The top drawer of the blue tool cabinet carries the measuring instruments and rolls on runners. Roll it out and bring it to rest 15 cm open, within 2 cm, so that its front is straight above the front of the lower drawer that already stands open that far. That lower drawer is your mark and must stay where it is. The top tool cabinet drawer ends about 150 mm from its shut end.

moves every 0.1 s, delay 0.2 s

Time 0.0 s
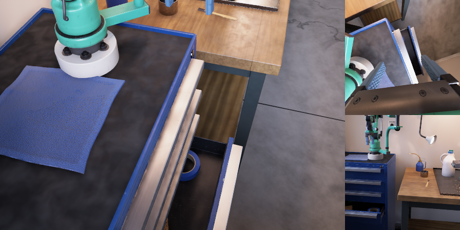C550 R508587391508600503589494455076

hold
R502501501500501501500
R506504502500503503500
R513510504500507506500
R520517507499511509500
R524526511498514511500
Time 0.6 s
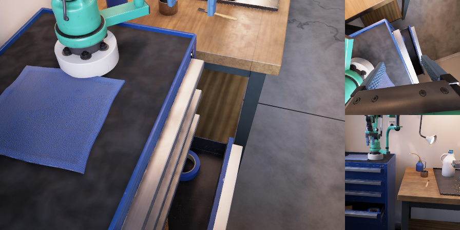C550 R510588392505600502588497452076

R527535514496516513500
R525543516494517513500
R519546516493516511500
R514546515493513509500
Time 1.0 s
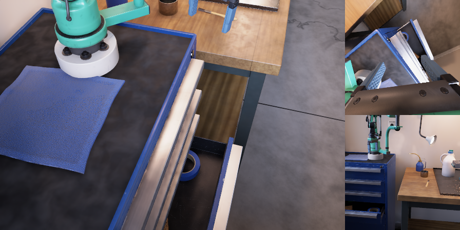C550 R520601397488599499575508435076

R509544513494511507500
R505541511495509505500
R502539509496507504500
R501536506496505503500
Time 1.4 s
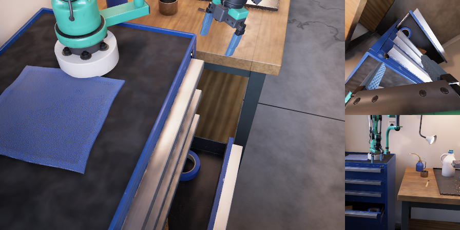C550 R525620403475597492560509421076

R499533503497503502500
R498528501497502501500
R497525499497501501500
R497519495497501501500
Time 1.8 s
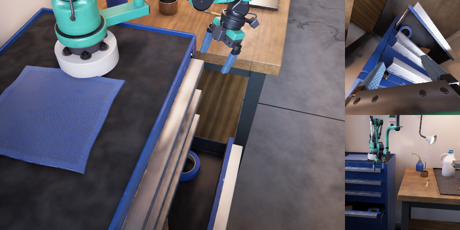C550 R525635405471595489555507417076

R496513492496500501500
R496508491495500502500
R497503492495500502500
R498500494
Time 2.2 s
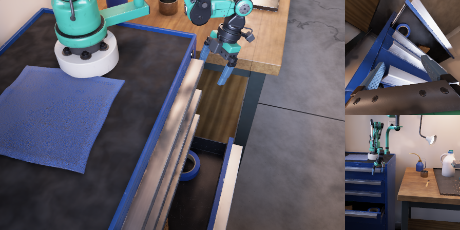C550 R523642403468593483554503416076

hold
hold
R503499496499499500500
R508499495
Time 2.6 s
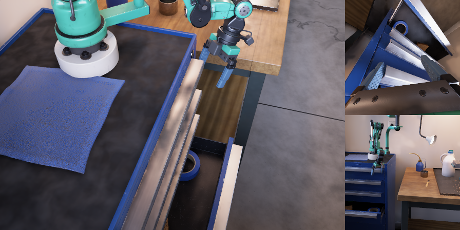C550 R523642402468593481553501415076

R514499493
R518499492
R524499490500499498500
R526498490499499496500
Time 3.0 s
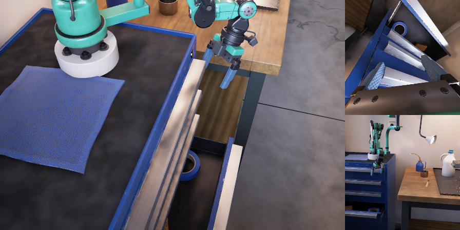C550 R526643401467592480554501416076

R526498490499498495500
R526498490499497495500
R528497489498498495500
R529497489498498494500
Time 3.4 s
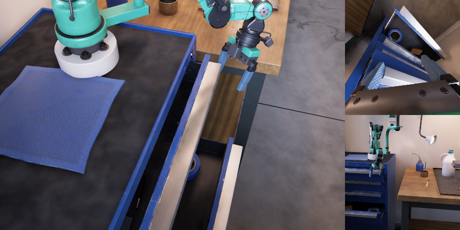C550 R537642398472594479555497416076

R529497489498498494500
R528497490498498495500
R526498490498498495500
R525498491499498495500
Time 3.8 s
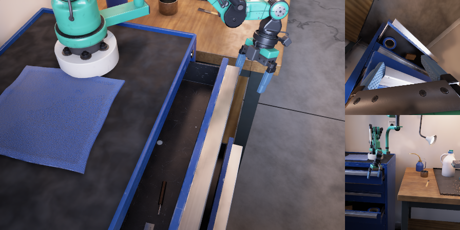C550 R548641394480595476556491418076

R522498491499498495500
R518498493499499496500
R513498494499499497500
R510499495
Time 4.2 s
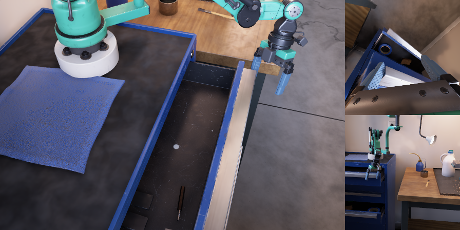C550 R558641391487596474556486419076

R505499497499499499500
hold
R501499498
hold
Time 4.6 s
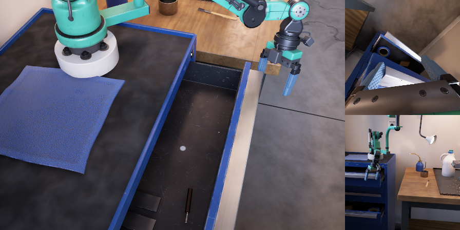C550 R561641391488596474556485419076

hold
R501498503
R501495508
R501486509
R500477506
R500467504
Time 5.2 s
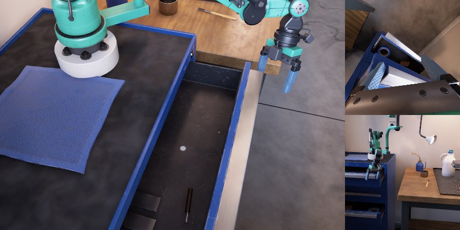C550 R561639393489596473557484419076

R500462503
R500463502
R500471501
R500484500
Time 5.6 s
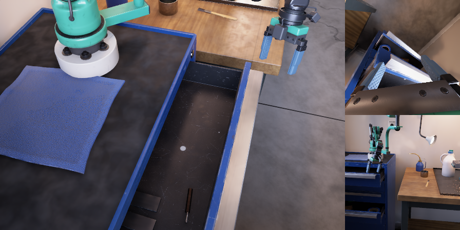C550 R561625394489596473557484419076

R500495500
hold
hold
hold
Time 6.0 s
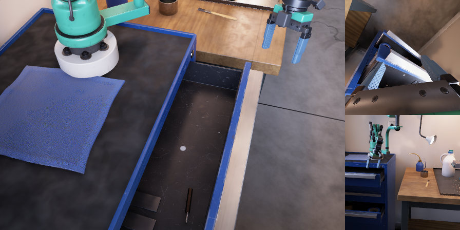C550 R561619394489596473557484419076

hold
hold
hold
hold
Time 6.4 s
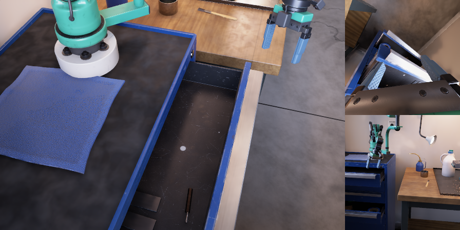C550 R561619394489596473557484419076

hold
hold
hold
hold
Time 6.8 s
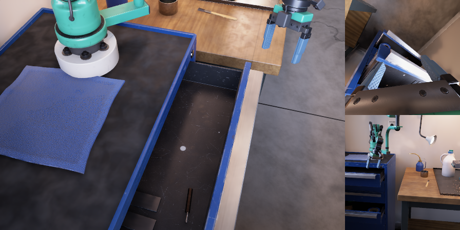C550 R561619394489596473557484419076

done
